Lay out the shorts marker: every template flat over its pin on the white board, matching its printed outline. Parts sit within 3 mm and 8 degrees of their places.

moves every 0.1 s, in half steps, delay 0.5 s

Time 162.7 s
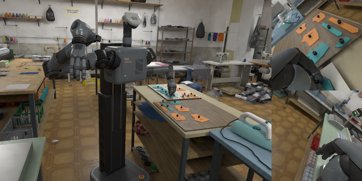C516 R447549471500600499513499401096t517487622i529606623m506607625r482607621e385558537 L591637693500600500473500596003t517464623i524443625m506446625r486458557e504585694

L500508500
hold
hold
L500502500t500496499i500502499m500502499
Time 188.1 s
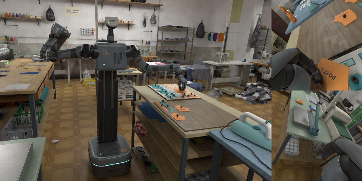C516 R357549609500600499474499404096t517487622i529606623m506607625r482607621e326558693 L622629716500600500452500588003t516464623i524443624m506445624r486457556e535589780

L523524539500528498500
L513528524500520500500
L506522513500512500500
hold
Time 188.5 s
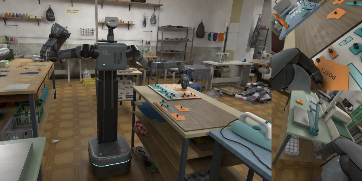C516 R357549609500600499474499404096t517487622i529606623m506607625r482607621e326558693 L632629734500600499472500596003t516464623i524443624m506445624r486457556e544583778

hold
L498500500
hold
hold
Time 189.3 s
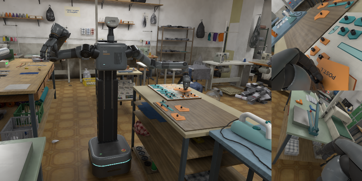C516 R357549609500600499474499404096t517487622i529606623m506607625r482607621e325558693 L637634742500600500490500600003t516464623i524443624m506445624r486457556e550581773

L502500498500536500500
L502502500500528500500
L500506500
L500510500
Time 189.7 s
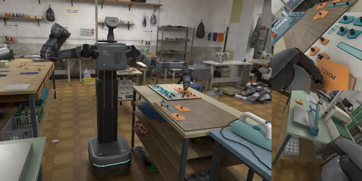C516 R357549609500600499474499404096t517487622i529606623m506607625r482607621e326558693 L637635742500600500495500600003t516464623i524443624m506445624r486457556e552580772

L500510500
L500510500
L500512500
L500512500
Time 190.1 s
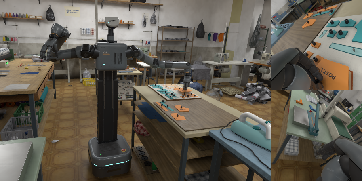C516 R357549608500600499474499404096t517487622i529606623m506607625r482607621e325558693 L637635742500600500517500599003t517463623i524442624m506445624r486457556e558577766

L500512500
L500510500
L500506500
hold
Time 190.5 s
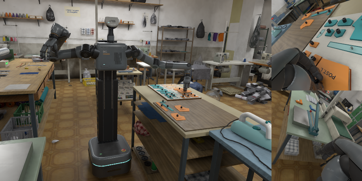C516 R357549609500600499474499404096t517487622i529606623m506607625r482607621e326558693 L637638742500600500517500599003t517463623i524442624m506445624r486457556e558577765

hold
hold
L500504500t500496499i500503499m500503499
Lt500499500i500501500m500501500
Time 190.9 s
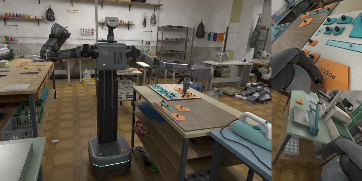C516 R357549609500600499474499404096t517487622i529606623m506607625r482607621e326558693 L637640742500600500517500599003t517463623i524443624m506445624r486457556e559578764

Lt500501500i500499500m500499500
L500506502t500502500i500498500m500498500
Lt500502500i500497500m500497500
L500504500t500504500i500497500m500497500
L500496500t500510500i501491500m500490500r500501503
L498484500t500514501i501489500m500488500r500501505
L495466493t500509500i501492500m500491500r500501505
L488456482t500503500i500497500m500497500r500501505
L477462461t500499500r500501505
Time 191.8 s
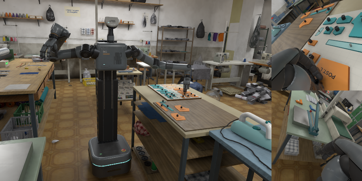C516 R357549609500600499474499404096t517487622i529606623m506607625r482607621e325558693 L637640742500600500517500599007t517464623i525441624m506442624r486457556e559578764

L466474439i500501500r500501504
L456486420r500501503
L447496408500498500500
L444500404e472522513
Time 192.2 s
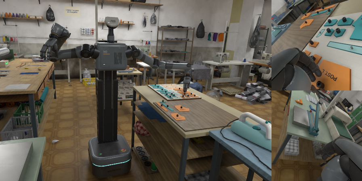C516 R357549609500600499474499404096t517487622i529606623m506607625r482607621e325558693 L636635741500600500517500599029t517476623i526430624m506431624r487458561e556578768

L444500402
L444500404
L444500402
L446500402
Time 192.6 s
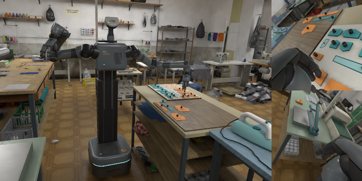C516 R357549609500600499474499404096t517487622i529606623m506607625r482607621e325558693 L629630727500600500517500599027t517475623i526431624m506432624r487460566e550583772

L446500402498498502500
L444500402
L444500404
L444498404500500500500
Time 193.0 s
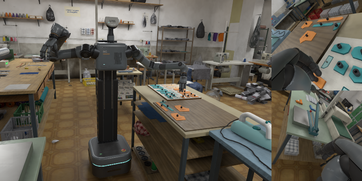C516 R357549609500600499474499404096t517487622i529606623m506607625r482607621e325558693 L616630706500600500516499599027t517475623i526431624m506432624r487460566e546587772

L444498402
L446498402500498500500
L446500404
L444500404
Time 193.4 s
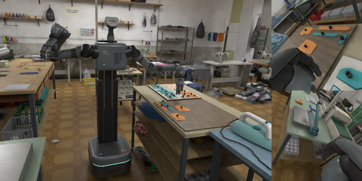C516 R357549609500600499474499404096t517487622i529606623m506607625r482607621e325558693 L604631684500600500515500599027t517475623i526431624m506432624r487460566e547590767

L444500404
L449504411
L456512422498498500500
L466522439
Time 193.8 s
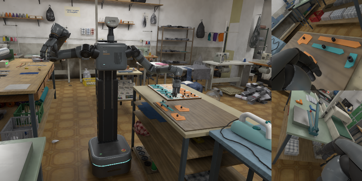C516 R357549609500600499474499404096t517487622i529606623m506607625r482607621e325558693 L593630663500600501514499599027t517475623i526431624m506432624r487460566e550593759

L473528456
L483528474
L492524487
hold
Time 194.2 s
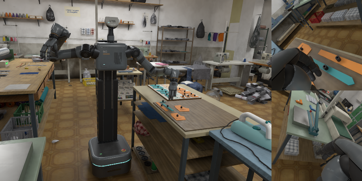C516 R357549608500600499474499404096t517487622i529606623m506607625r482607621e325558693 L580632642500600500513500599027t517475623i526431624m506432624r487460566e553596746

hold
L500500500
hold
L500502500t500498500i500502500m500502500
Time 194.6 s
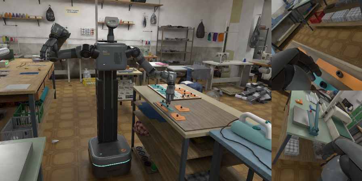C516 R357549609500600499474499404096t517487622i529606623m506607625r482607621e325558693 L576637635500600500513500599027t517475623i526431624m506432624r487460566e552599741

L502510500t500496500i500504500m500504500
L502518500t500496500
L500518498t500496500i500504500m500504500
L500514498t500497500i500504500m500504500
L500508500t500497500i500504500m500504500
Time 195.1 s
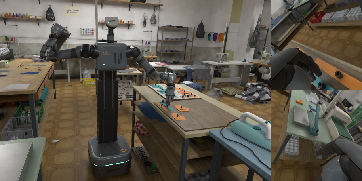C516 R357549609500600499474499404096t517487622i529606623m506607625r482607621e325558693 L576638634500600500513500599027t517475623i525432624m506432624r487460566e552599741

Lt500497500i500504500m500504500
Lt500496500i500504500m500504500
Lt500496500i500504500m500504500
Lt500496500i500505500m500504500
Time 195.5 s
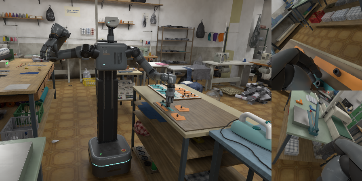C516 R357549609500600499474499404096t517487622i529606623m506607625r482607621e325558693 L576641634500600500513500599017t517470623i525436624m506437624r487460566e551599741

Lt500496500i500505500m500504500
Lt499500500i500501500m500500501
L500498500t500496499i500501499m500501499
L500488500t501492497i500503498m500503498r500500497
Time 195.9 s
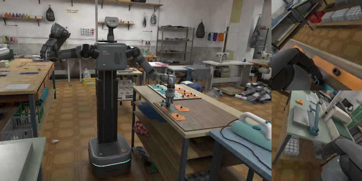C516 R357549609500600499474499404096t517487622i529606623m506607625r482607621e325558693 L576642634500600500513500599008t517466623i525441625m506442624r487460566e551600741

L500476502t501489496i500504498m500505497
L501462506r500500497
L504456517i500505499m500505498r500500497
L512456536t501492498r500500497
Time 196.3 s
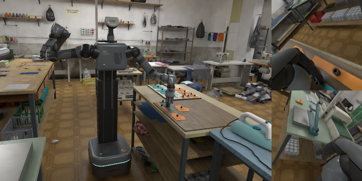C516 R357549609500600499474499404096t517487622i529606623m506607625r482607621e325558693 L576642634500600500513500599007t517466624i524443625m506443625r487460566e551600741

L519466557
L524478582500502500500r500500497
L530488599
L533496605
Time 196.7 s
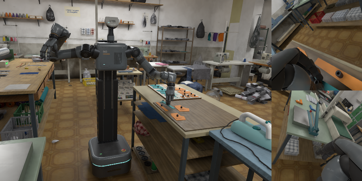C516 R357549608500600499474499404096t517487622i529606623m506607625r482607621e325558693 L577634636500600500513500599003t517463623i524443624m506443624r487460563e552598743

L531500605502502500500r500499498
L531500605e465488564
L533500605
L533500607500502502500r500499499
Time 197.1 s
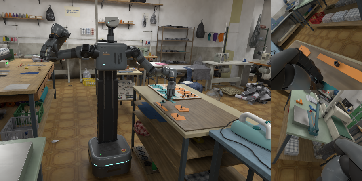C516 R357549609500600499474499404096t517487622i529606623m506607625r482607621e325558693 L582629652500600499514501599003t517464623i524444625m506444624r487460559e551594756

L531502607
L531502605502502500500
L531502605
L533500605
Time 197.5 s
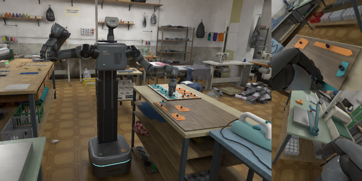C516 R357549609500600499474499404096t517487622i529606623m506607625r482607621e325558693 L588629675500600500515500599003t517464623i524444625m506444624r487459558e543591770

L533500605500502500500
L531500605
L531502605
L528502596502502500500
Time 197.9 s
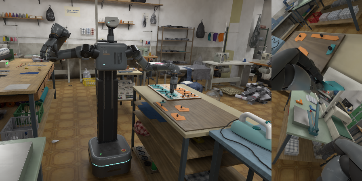C516 R357549609500600499474499404096t517487622i529606623m506607625r482607621e325558693 L595629698500600500516500599003t517464623i524444625m506444624r487458557e536588780

L525502584
L520514565
L514526548
L508528529500502500500
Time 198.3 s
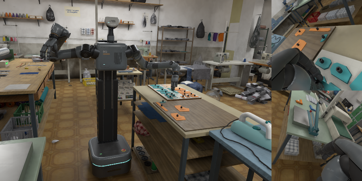C516 R357549609500600499474499404096t517487622i529606623m506607625r482607621e325558693 L602629721500600499517501599003t517464623i524444625m506444624r487458557e531585786

L506522515
L503512506
hold
hold
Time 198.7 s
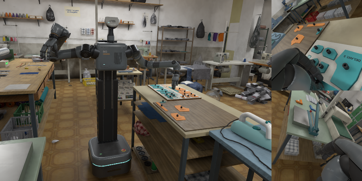C516 R357549609500600499474499404096t517487622i529606623m506607625r482607621e325558693 L606632736500600500518500598003t517464623i524444625m506444624r487458557e530583787

hold
L500502498498510500500
L502506498498520502500
L502510500498514502500
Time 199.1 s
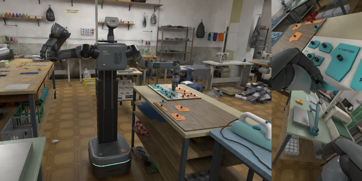C516 R357549609500600499474499404096t517487622i529606623m506607625r482607621e325558693 L607635738500600500519500598003t517464623i524444625m506444624r487458557e531584787

L500512500
L498512500
L500510500
L500510500
L500512500
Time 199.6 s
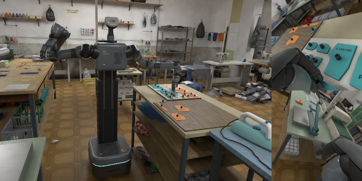C516 R357549609500600499474499404096t517487622i529606623m506607625r482607621e325558693 L607636738499600498528502596003t517464623i524444625m506444624r487458557e533584785

L500512500
hold
hold
L500502500t500493498i500504498m500504498r500499500
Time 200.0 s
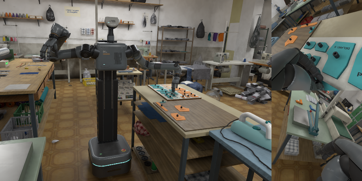C516 R357549609500600499474499404096t517487622i529606623m506607625r482607621e325558693 L607638738499600498528502596003t517464623i524444625m506444624r487458557e533584785

L500504500t500497499i500501499m500501499
Lt500501500i500499500m500499500r500501500
Li500499500m500499500r500501500
Lt500502500i500498500m500498500
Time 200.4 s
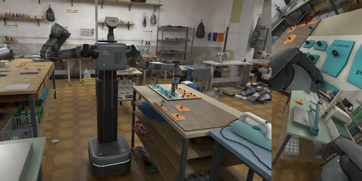C516 R357549609500600499474499404096t517487622i529606623m506607625r482607621e325558693 L607640738499600498528502596003t517464623i524444625m506444624r487458557e533585784

L500502500t500503500i500497500m500497500
L500494500t500506500i501493500m500494500r500500501
L500482498500502500500t500513500i501489500m500488500r500501505
L497466492500506500500t500509500i501491500m500491500r500502506
L490456481500510500500t500505500i500495500m500495500r500502506
L483462459500518500500r500500505
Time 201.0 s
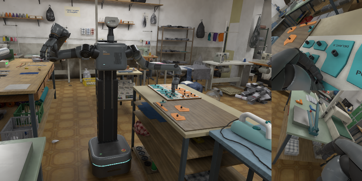C516 R357549609500600499474499404096t517487622i529606623m506607625r482607621e326558693 L607640738499600498528502596007t517465623i525441624m506441624r487458557e533585784

L474476438500526500500
L466488417500528500500r500500503
L460496404500528500500
L459500398500528500500r500500501
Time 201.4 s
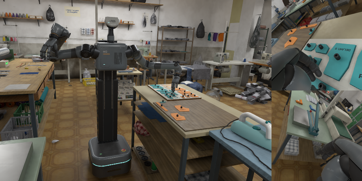C516 R357549609500600499474499404096t517487622i529606623m506607625r482607621e325558693 L606634736499600498531502595028t517475623i526431624m506431624r487460563e534583785

L459500398500528500500e534502470
L457498398500528500500
L457498400498528500500
L457500400498528500500
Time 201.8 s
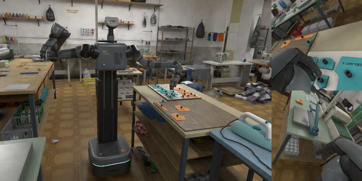C516 R357549609500600499474499404096t517487622i529606623m506607625r482607621e325558693 L599631719499600499550501587028t517475623i526431624m506431624r487460567e538584782

L457500400500528500500
L459498398500528500500
L458498400498528500500
L457500400498528500500
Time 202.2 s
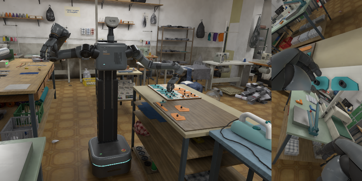C516 R357549609500600499474499404096t517487622i529606623m506607625r482607621e325558693 L590630697499600499567501574028t517475623i526431624m506431624r487460567e546585774

L457500400500528500500
L457498398500528500500
L458500400498528500500
L461504408498528500500
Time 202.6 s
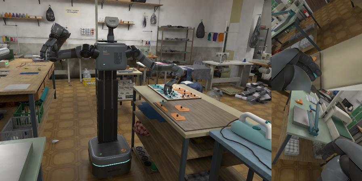C516 R357549609500600499474499404096t517487622i529606623m506607625r482607621e326558693 L580631673500600500583500556028t517475623i526431624m506431624r487460567e555586760

L464510419498528500500
L472520436498528500500
L480528453500528500500
L487528472500520500500
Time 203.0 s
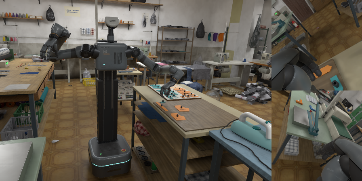C516 R357549609500600499474499404096t517487622i529606623m506607625r482607621e326558693 L572631653500600500592500540028t517475623i526431624m506431624r487460567e562587740

L494522485498512500500
L499512496
hold
hold
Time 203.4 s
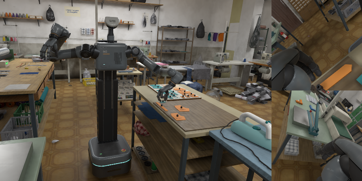C516 R357549609500600499474499404096t517487622i529606623m506607625r482607621e326558693 L566635639500600501598500520028t517475623i526431624m506431624r487460567e562588722

L500500500
L500502500t500499500i500502500m500502500
L500510500t500496500i500504500m500504500
L500518498m500504500
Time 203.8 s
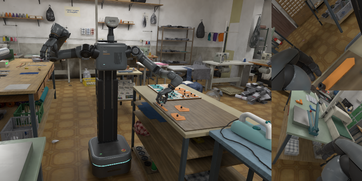C516 R357549609500600499474499404096t517487622i529606623m506607625r482607621e326558693 L565638637500600500599500515028t517475623i526431624m506431624r487460567e561589719

L498518498i500504500m500504500
L498514500t500497500i500504500m500504500
L500508500i500504500m500504500
Lt500497500i500504500m500504500
Lt499497500i500504500m500504500
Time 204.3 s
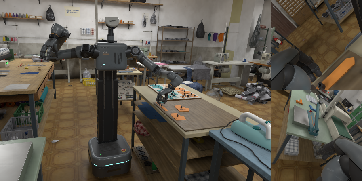C516 R357549609500600499474499404096t517487622i529606623m506607625r482607621e326558693 L565639637500600500599500515023t517473623i525434624m506434624r487460567e561590719

Lt499497500i500504500m500504500
Lt500497500i500505500m500504500
Lt500497500i500505500m500505500
Lt500499500i500505500m500502500
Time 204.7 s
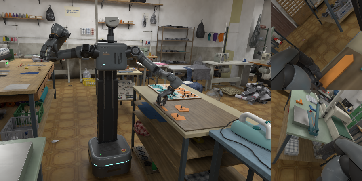C516 R357549609500600499474499404096t517487622i529606623m506607625r482607621e325558693 L565642637500600500599500515015t517470623i525438624m506439624r487460567e560590719

L500498500t500501500
L500488500t501496499i500501499m500501499r500500499
L502476502t501491497i500502498m500503498r500500497
L503462504500496500500t501493498i500500499m500502499
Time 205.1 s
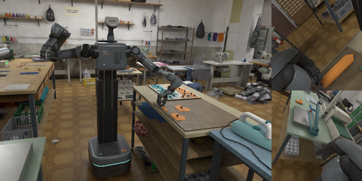C516 R357549609500600499474499404096t517487622i529606623m506607625r482607621e325558693 L565642637500600500599500515008t517467623i524443625m506443625r487460567e560590719

L505454511502488500500i500502500m500503499r500500497
L509458523500476500500t500495499i500503499r500500497
L517466537500466500500r500500497
L526476552500462500500t500494499m500504498r500500497
